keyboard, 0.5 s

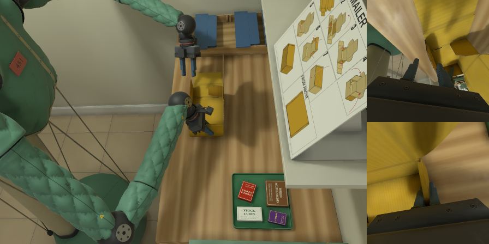R -21 1126 806, 49 87 -3, -6 0 -100, 9. L -102 1064 1084, -3 83 -56, 82 -31 -49, 45. Base. Camera 1161, -9 79 61, 99 12 0

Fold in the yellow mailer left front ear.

R> x9 L> a31 f54 w3 i9 e13 l8
